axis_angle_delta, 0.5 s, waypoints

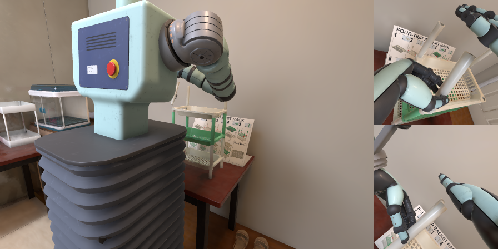R 437 128 1074, 40 17 -90, 87 24 43, 24, tips 47 87 63, 22 118 84, 4 129 85. L 428 137 1023, -19 -94 -29, -92 6 40, 12, tips 13 -25 104, 21 -49 106, 5 -50 105. Base. Camera -375 -476 1109, 81 53 -24, 55 -83 2

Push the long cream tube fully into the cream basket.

right position: -0.1 1.5 0.2; rotation: -0.56 -0.82 -0.12 4.0; gripper: 2.4; thumb: 0.0 0.0 -0.1; index: 0.0 0.3 -0.4
left position: 0.3 -0.2 -0.7; rotation: -0.65 -0.48 0.59 0.3; gripper: 0.0; thumb: 0.2 -1.5 -0.5; index: -0.3 0.8 -0.3; middle: -0.1 0.6 -0.3
base: 0.0 -0.1 0.0
